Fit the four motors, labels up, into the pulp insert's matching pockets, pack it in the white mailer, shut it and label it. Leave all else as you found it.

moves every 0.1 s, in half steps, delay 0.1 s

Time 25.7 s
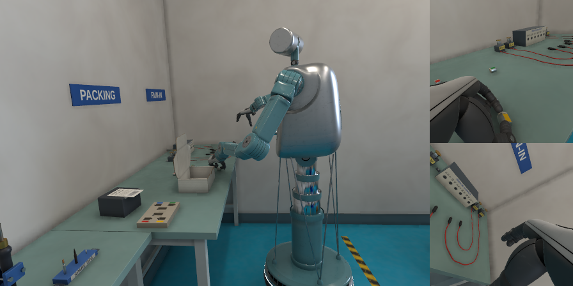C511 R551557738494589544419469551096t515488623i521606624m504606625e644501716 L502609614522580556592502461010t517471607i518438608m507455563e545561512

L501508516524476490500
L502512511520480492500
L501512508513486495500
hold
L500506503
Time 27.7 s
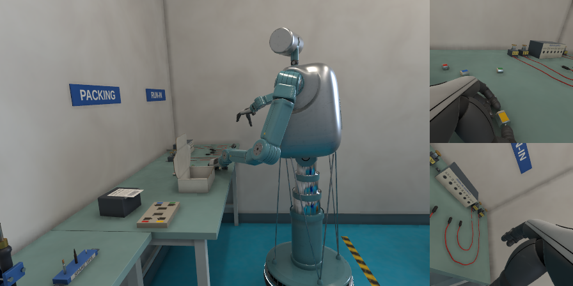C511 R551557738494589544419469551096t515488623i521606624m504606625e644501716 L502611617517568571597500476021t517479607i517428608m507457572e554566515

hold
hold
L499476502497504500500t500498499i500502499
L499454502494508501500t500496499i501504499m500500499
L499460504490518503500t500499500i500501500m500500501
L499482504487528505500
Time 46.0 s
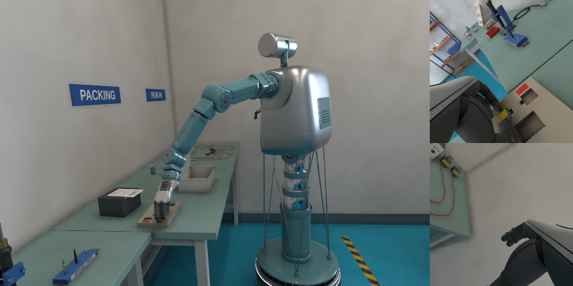C511 R587557764506589544437469571096t515488623i521606624m504606625e670501717 L455609458494600501510500600011t517471605i518435607m506456571e507508503

hold
Li500498501
Lt500502501
hold
L499486502t500504501i499496501
L497458505501502498500t500504500
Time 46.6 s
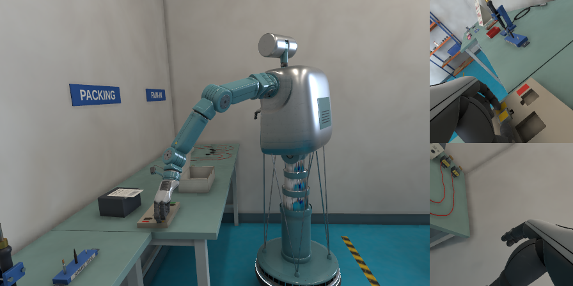C511 R587557764506589544437469571096t515488623i521606624m504606625e670501717 L455609457494600501510500600016t517475606i517432607m506456574e507508502

L489436519502508497500t500501500i500498500
L474430548501516496500i500501499
L461436570502520494500t500499500
L457446582502522494500i500501500
L461456590505522493500
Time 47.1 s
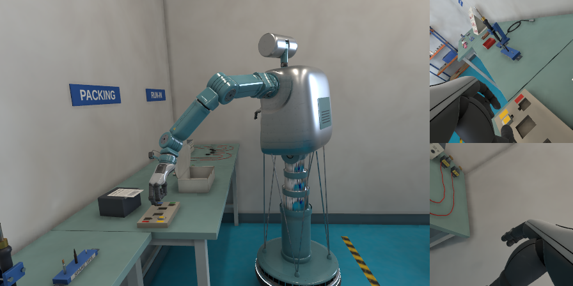C511 R587557764506589544437469571096t515488623i521606624m504606625e670501717 L450594467497600502519499598020t517477607i517429607m506456574e513499496

L463462594505522493500
L466468598506522492500
L469472600506522492500
L473476601506522492500
L478480604506522492500
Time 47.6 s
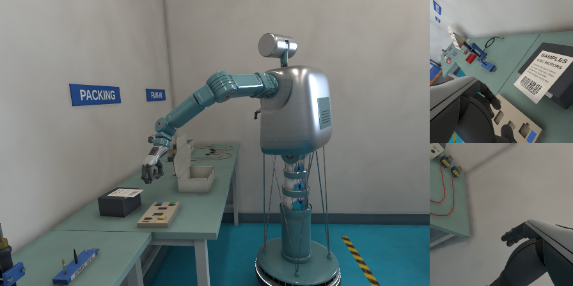C511 R587557764506589544437469571096t515488623i521606624m504606625e670501717 L441584492505600506539493592020t517477607i517430608m506456574e511498497

L481484607506522492500
L483486608503522492500
L486490607500522493500
L490492608500524493500
L495494609499522494500
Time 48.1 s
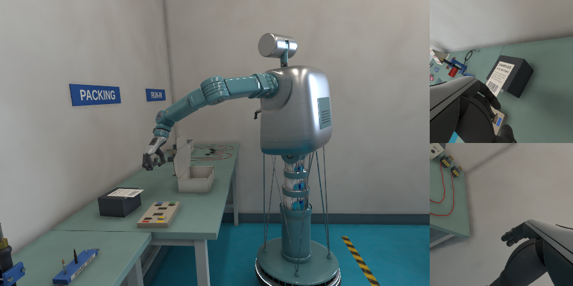C511 R587557764506589544437469571096t515488623i521606624m504606625e670501717 L437579521513599506556487582020t517477607i517430608m506456574e504501504

L497498608498522496500e461508546
L502502609497522498500e464508548
L504502610494522498500e466512552
L509508609494522498500e464516558
L511510610493522500500
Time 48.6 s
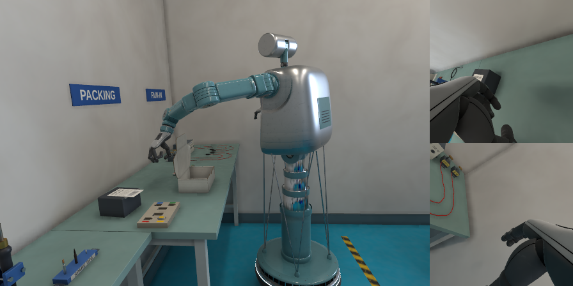C511 R587557764506589544437469571096t515488623i521606624m504606625e670501717 L437579553517598499573488567020t517477607i517430608m506456574e493506520

L516514609492522501500
L520516607490522503500
L523518607492522504500
L524522605492522504500
L528526603493522503500e483520583
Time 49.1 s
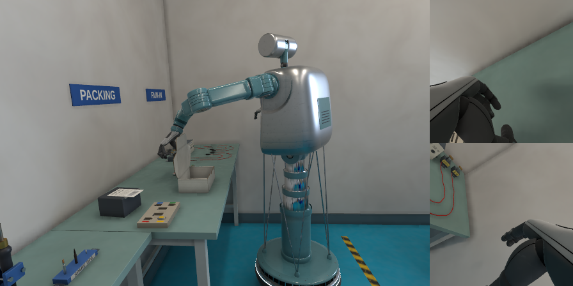C511 R587557764506589544437469571096t515488623i521606624m504606625e670501717 L442583582514598488586494551020t517477607i517430608m506456574e486512539

L532530601492522501500e489518582
L533534599493522503500e496524583
L538540595493522503500e503530583
L537546580494520501500e508530572
L530550558497518500500e511530554
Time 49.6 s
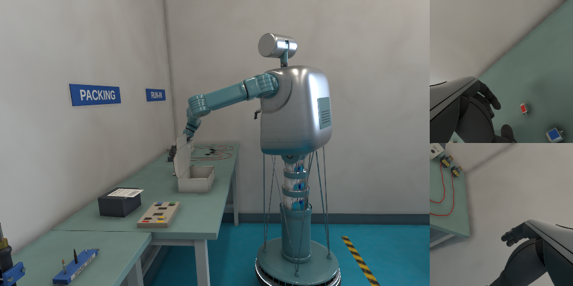C511 R587557764506589544437469571096t515488623i521606624m504606625e670501717 L452592608508597479594499533020t517477607i517430608m506456574e486518561

L520540534497512500500
L508518513
hold
L500500500
hold
L501510498500504500500
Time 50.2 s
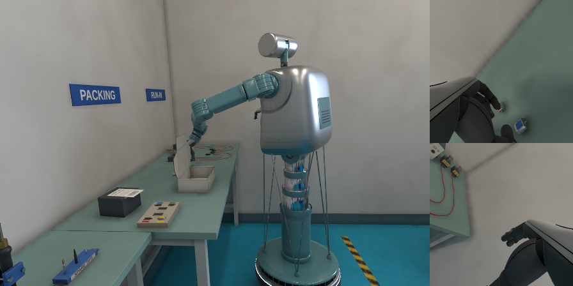C511 R587557764506589544437469571096t515488623i521606624m504606625e670501717 L455599614506597476596500527020t517477607i517430608m506456574e487521566

L502530494500512500500
L502546490500516500500
L502552490501514498500
L502548490502510501500
L502540490
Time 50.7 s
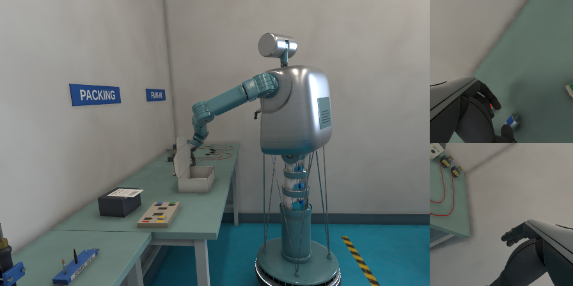C511 R587557764506589544437469571096t515488623i521606624m504606625e670501717 L456608612504597476599500517020t517477607i517430608m506456574e489526564

L502528494
hold
L500502500
hold
hold
Lt500495499i500505500
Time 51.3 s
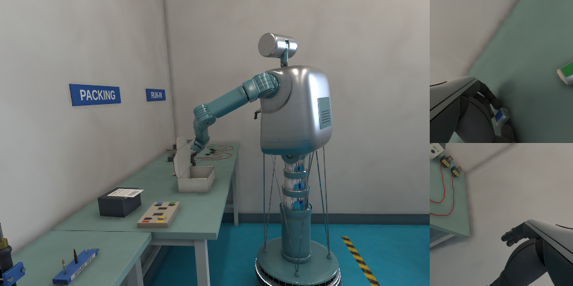C511 R587557764506589544437469571096t515488623i521606624m504606625e670501717 L456613611503597476599501515019t517477607i517430608m506456574e490528564

hold
Lt500496500
Li500505500
Lt500498500
Li501505500
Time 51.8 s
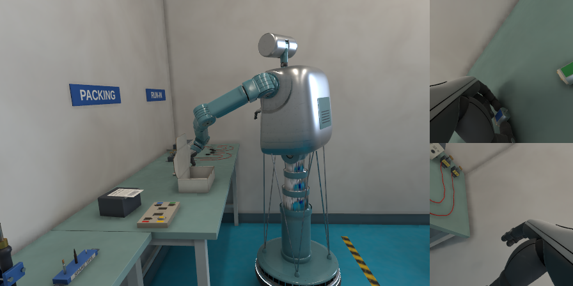C511 R587557764506589544437469571096t515488623i521606624m504606625e670501717 L456613611503597476599501515011t517472606i518437608m506456574e490528564

Lt501497500i501505500
Lt501496500
Lt500499499i500501499
Lt500498498i500502498m500500498
Lt500496497i500504497m500500497
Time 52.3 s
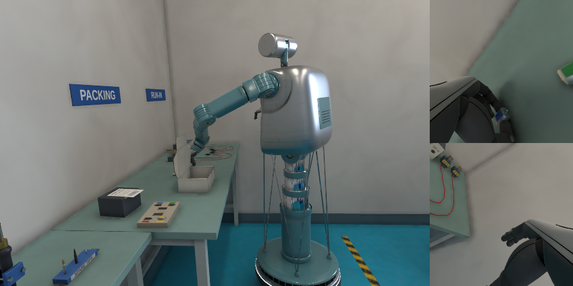C511 R587557764506589544437469571096t515488623i521606624m504606625e670501717 L456613611503597476599500515008t517470606i518439608m506456574e490528564

Lt500497499i500503499m500500497
Lm500500497
Lt500499500m500500497
Lm500500497
Lm500500497
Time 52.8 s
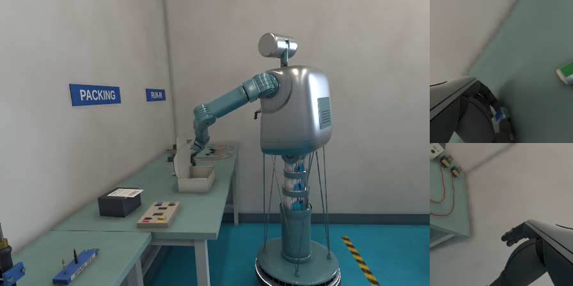C511 R587557764506589544437469571096t515488623i521606624m504606625e670501717 L456613611503597476599500515007t517469606i518439608m507456569e490528564

hold
hold
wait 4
L498472496500498500500e490480493
L491442489500492500500e484466481
L472430463497484500500e484460467
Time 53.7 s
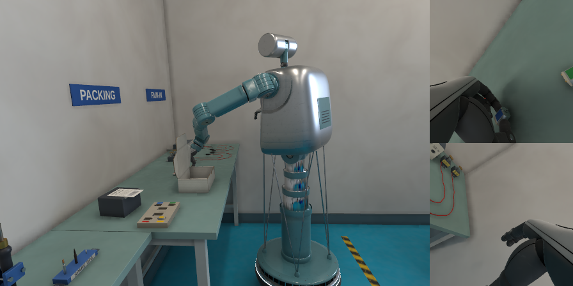C511 R587557764506589544437469571096t515488623i521606624m504606625e670501717 L455607610504597476598501518007t518469607i518439608m507456567e488524562

L458438439494476501500i501504499e487464459
L450446421490472500500i501503499e489468463
L450456414484472501500e493476471
L453460411480470501500e497480481
L457464409477470498500e496484488
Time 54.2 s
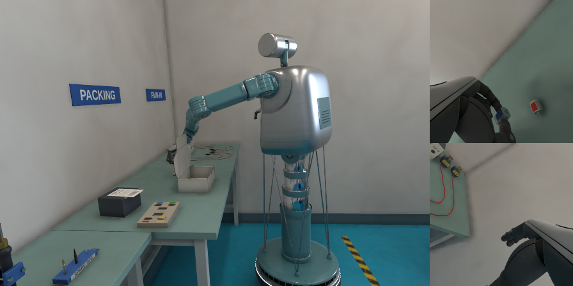C511 R587557764506589544437469571096t515488623i521606624m504606625e670501717 L444594591509595469592504538007t518469607i518439608m507456567e485518554

L458466407475470497500e497488493
L462470405477472498500e499490492
L467470401481472496500
L473472396483470496500
L477474396488470499500
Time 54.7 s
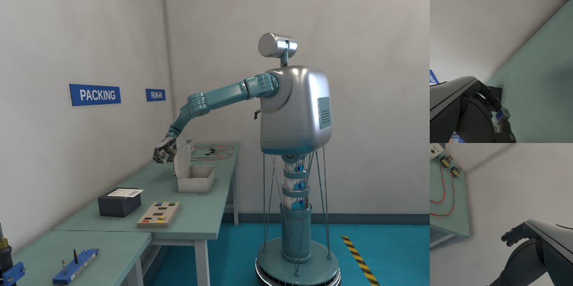C511 R587557764506589544437469571096t515488623i521606624m504606625e670501717 L434584562524586455577512563007t518469607i518439608m507456567e485514549

L481476394494472501500
L488478392502474504500
L495480389507474507500
L502484389512474511500
L506486390516476516500
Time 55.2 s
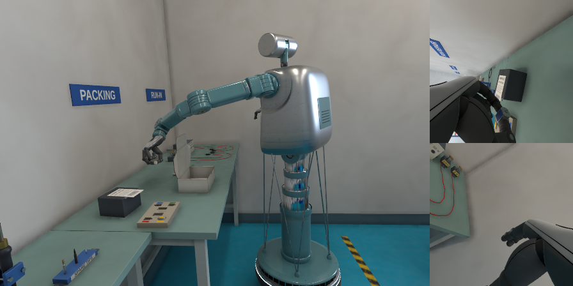C511 R587557764506589544437469571096t515488623i521606624m504606625e670501717 L431579533530589465558513581007t518469607i518439608m507456567e488510533

L514490390518476520500
L520496394521476522500
L526506401520478524500
L528512405520478524500
L533524408517476524500
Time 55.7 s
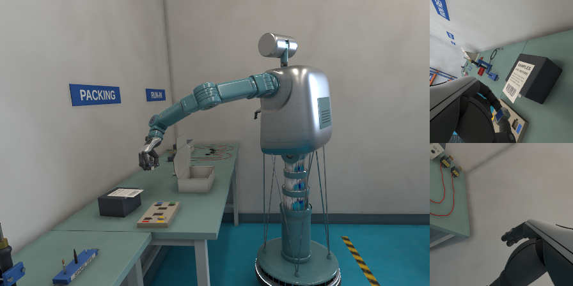C511 R587557764506589544437469571096t515488623i521606624m504606625e670501717 L436579506517598487537506593007t518469607i518439608m507456567e500504510

L536536413514476525500
L538558424513474524500
L535574439511474520500
L525580461507476515500
L514572480503480510500i500504498m500500499
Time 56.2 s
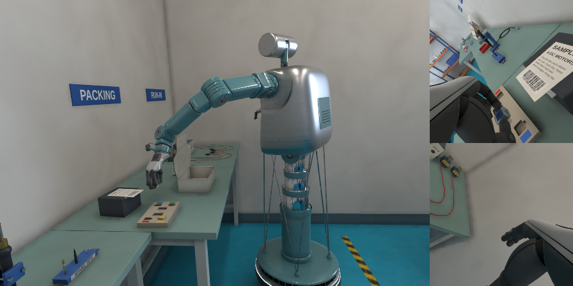C511 R587557764506589544437469571096t515488623i521606624m504606625e670501717 L443593489500600499516501599007t518469607i518439608m507456567e506502502

L505542493t500498498i500505498
L501514498t500497498m500499498
L502500501500500500500t500498498m500499498
Lt500500499i501503499
L499502502m500500501
